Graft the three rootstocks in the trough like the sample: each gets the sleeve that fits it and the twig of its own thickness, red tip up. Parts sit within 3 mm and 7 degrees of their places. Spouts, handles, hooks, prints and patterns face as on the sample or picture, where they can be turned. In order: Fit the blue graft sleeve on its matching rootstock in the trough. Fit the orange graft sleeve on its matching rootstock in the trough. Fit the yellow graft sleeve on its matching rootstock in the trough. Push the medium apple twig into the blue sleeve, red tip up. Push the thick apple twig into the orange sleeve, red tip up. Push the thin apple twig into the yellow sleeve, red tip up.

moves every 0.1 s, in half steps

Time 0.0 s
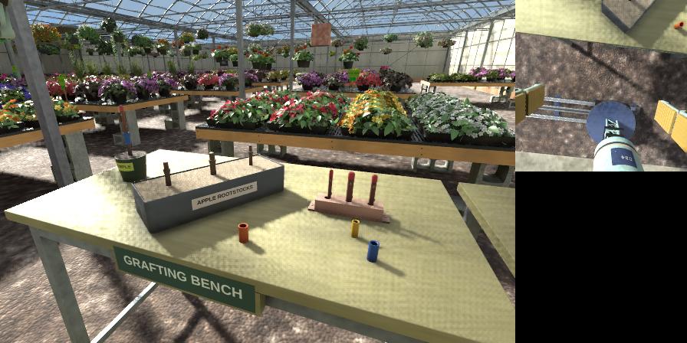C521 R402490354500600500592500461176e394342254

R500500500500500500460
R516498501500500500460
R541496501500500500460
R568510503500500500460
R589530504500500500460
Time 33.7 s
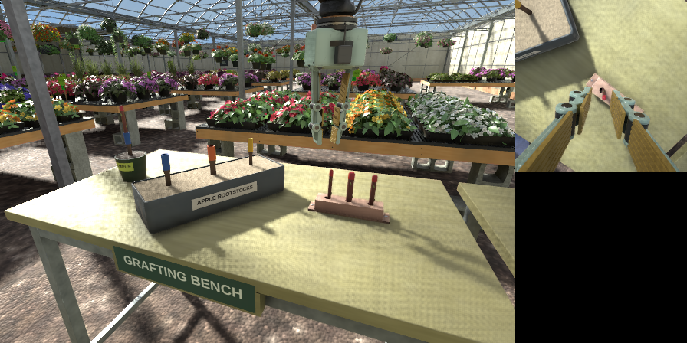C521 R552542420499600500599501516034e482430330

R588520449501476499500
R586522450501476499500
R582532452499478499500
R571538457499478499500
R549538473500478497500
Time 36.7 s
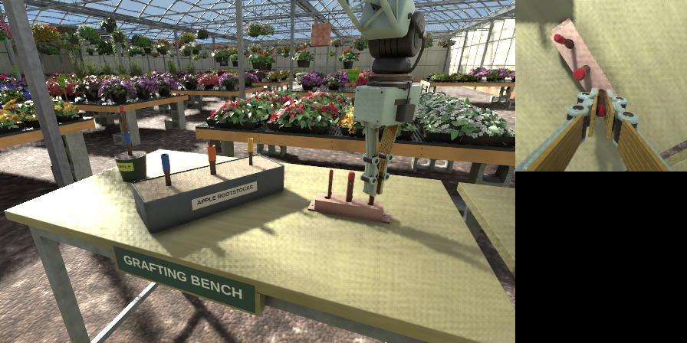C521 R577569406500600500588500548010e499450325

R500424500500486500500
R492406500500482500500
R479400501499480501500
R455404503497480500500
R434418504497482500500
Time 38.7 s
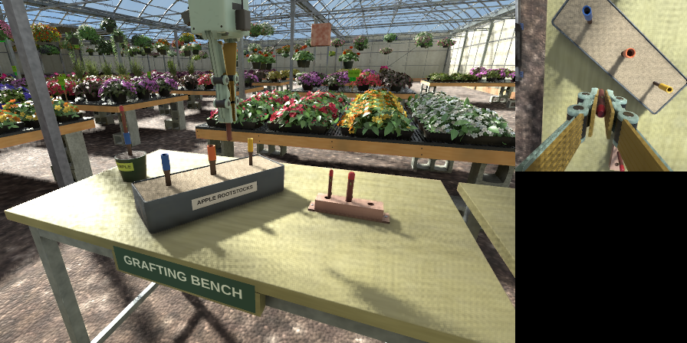C521 R484524412501600501536499593010e441384317

R391478507497482503500
R390480509499480504500
R391482507499480504500
R394484507500482503500
R400488507500482503500
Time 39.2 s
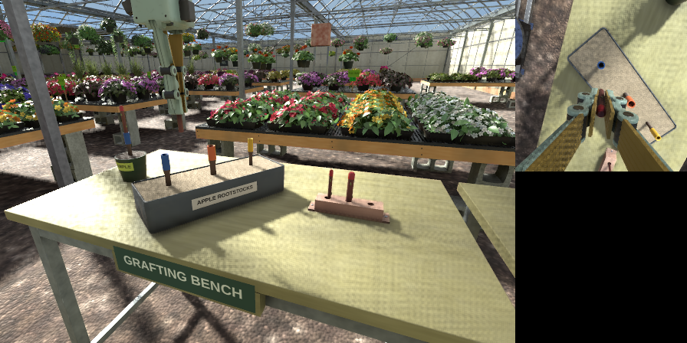C521 R455519413501600501519499598010e425376315

R424496506499482504500
R449508506497482503500
R476510504499488504500
hold
hold
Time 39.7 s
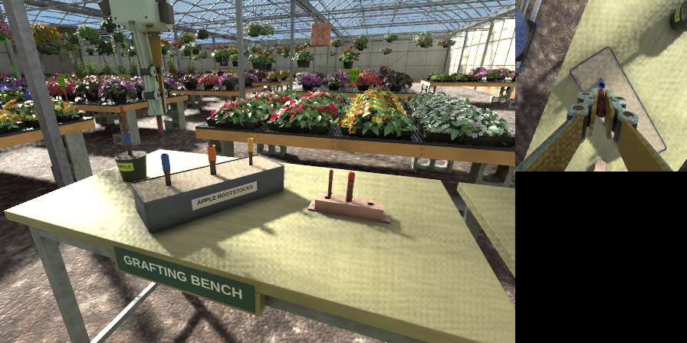C521 R445520414500600500508500600010e419376316

hold
R500518500
R500538500
R500552503
R501550501
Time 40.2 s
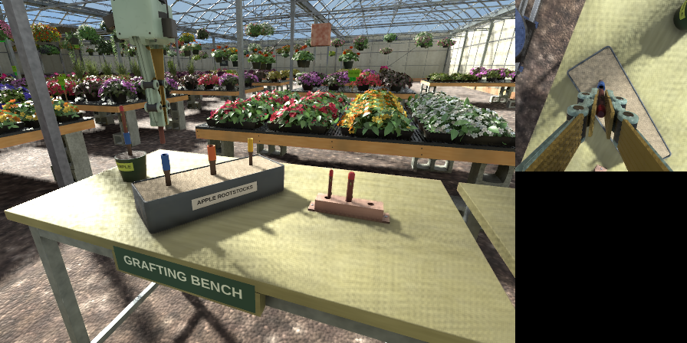C521 R446528414499600499508501600010e420378319

R500540500
R500530500
R500522500
R500522500
R500520500
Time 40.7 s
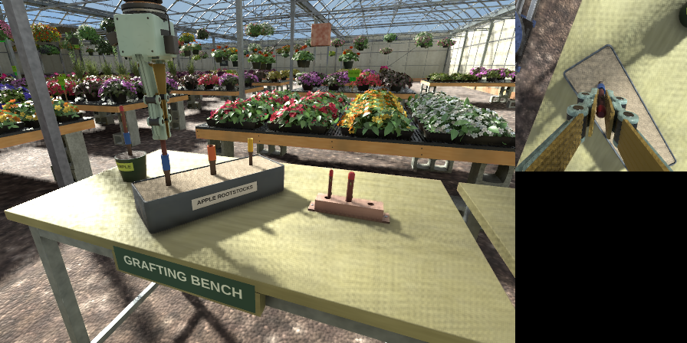C521 R446535414500600500508500600011e421381322

R500522500
R500528500
R500528500
R500526500
R500526500
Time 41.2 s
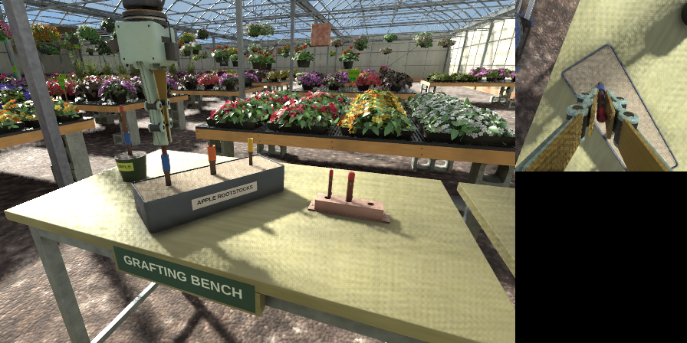C521 R446538415500600500508500600012e421383323

R499518499
R499510499
R499506499
R500506500
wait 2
R500504500500500500511
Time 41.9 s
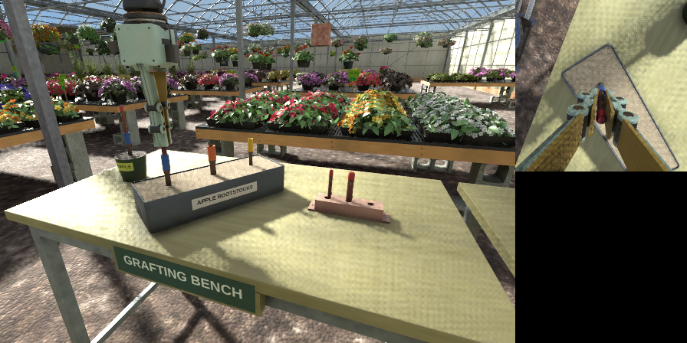C521 R446539414500600500508500600011e421383324

R500500500
hold
R500496500
R500474500
R500446500
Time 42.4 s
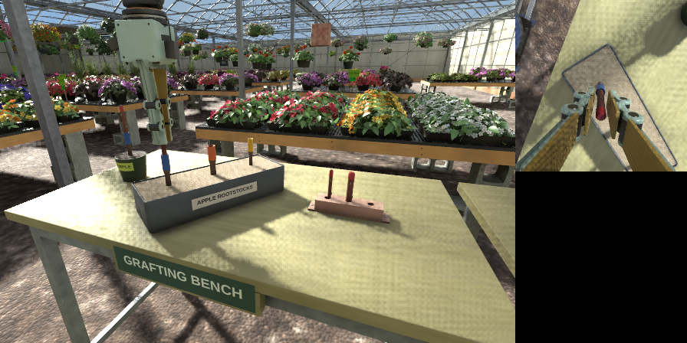C521 R446535415500600500508500600022e421382323

R500418500
R500408500
R500422500
R500448500
R501478501
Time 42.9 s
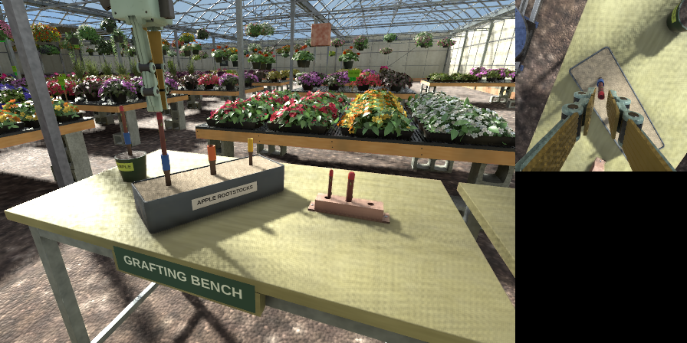C521 R446517415500600500508500600022e419375315

R500494500
hold
hold
R500498500500500500478
hold
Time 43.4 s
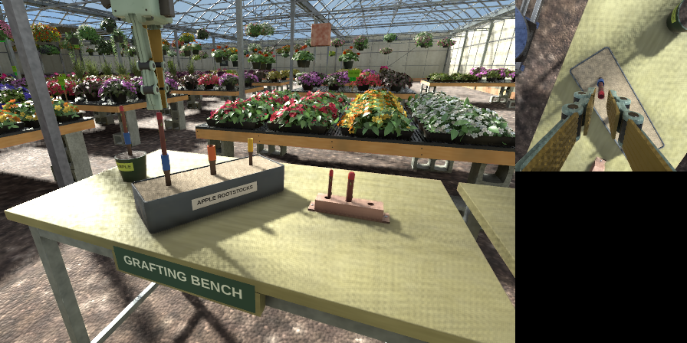C521 R446516415500600500508500600022e419375315

R500500500
hold
hold
hold
hold
R500504500
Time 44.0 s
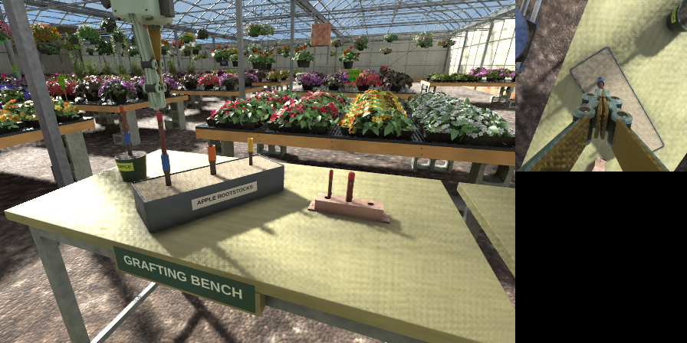C521 R446516415500600500508500600000e419375315

R500508500
R500514500
R500518500
R500520500
R500520500
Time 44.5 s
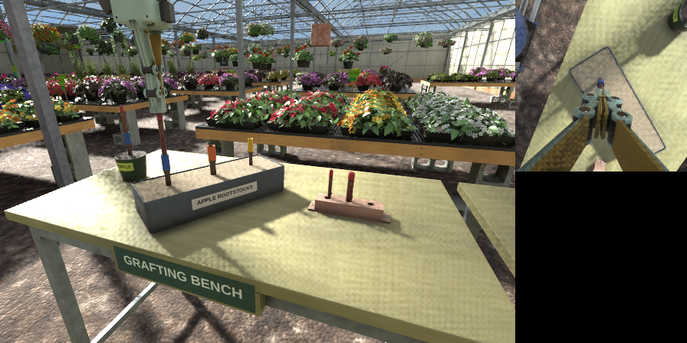C521 R446519414500600500508500600000e419376316

R500526500
R500534500
R500536500
R500540500
R499540499
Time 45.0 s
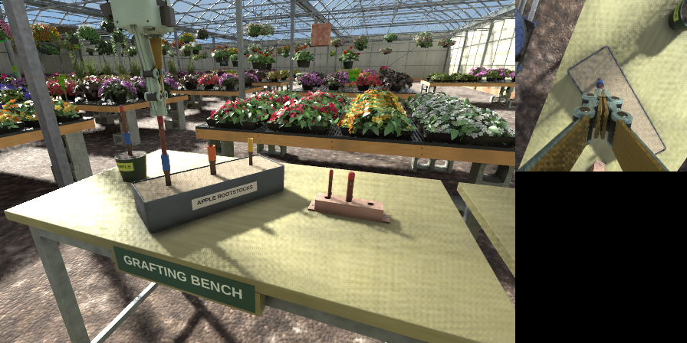C521 R446522415500600501508499600000e419376317

R500540497
R500540497
R500540500
hold
hold
R499516499
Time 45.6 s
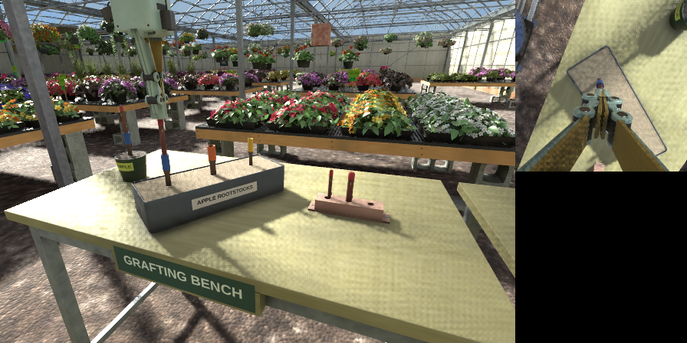C521 R446523415500600501508499600000e419377317

R499496499
R500480500
R500470500
R500478500
hold
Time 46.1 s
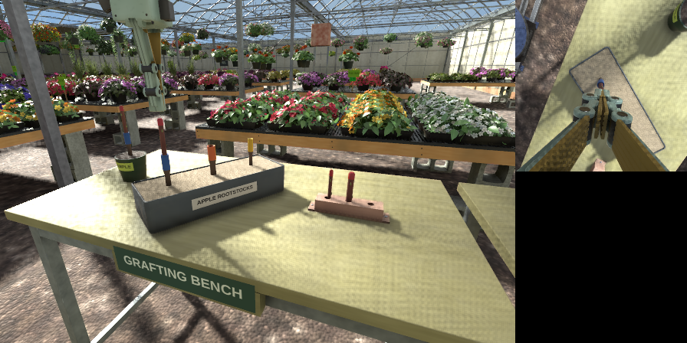C521 R446518414500600500508500600000e419375315

R501500501
hold
R504498499500502500534
R521492499500510500500
R547488498500518500500
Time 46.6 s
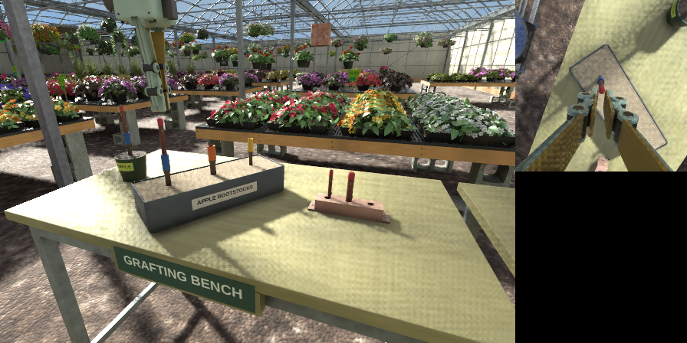C521 R449517414500600500513500599018e420375315

R575500498500522500500
R595516498500522500500
R605528497500522500500
R606532495500522500500
R605532497501522499500
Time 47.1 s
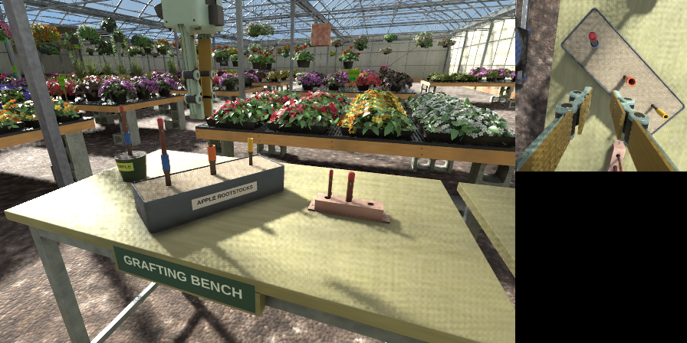C521 R474522414498600500533501594034e434381318

R603534498500522497500
R602532497500522497500
R603534498501522496500
R603532495501522496500
R603532498501522496500
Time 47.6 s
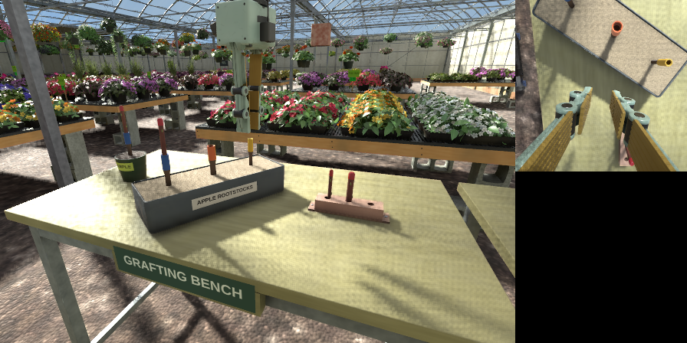C521 R502531413499600499552501585034e450392321

R603534498501522496500
R602534497501522496500
R602532497503522497500
R603534498503522497500
R603532498500522497500
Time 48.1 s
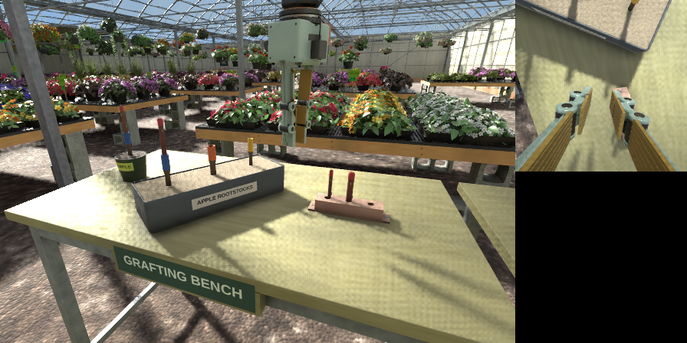C521 R530540412498600500569501573034e467406324

R603532498500522497500
R603534498501522496500
R602534497501522496500
R598538498501520496500
R591540500501522496500
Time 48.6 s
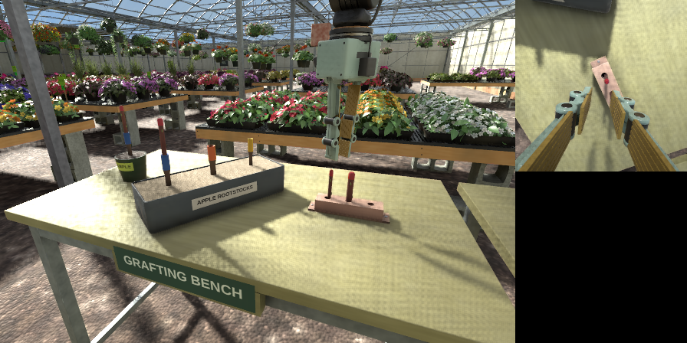C521 R557549411498600499582502557034e484426326

R568536500503522497500
R542528500503520497500
R518514501501512496500
R503504503
hold
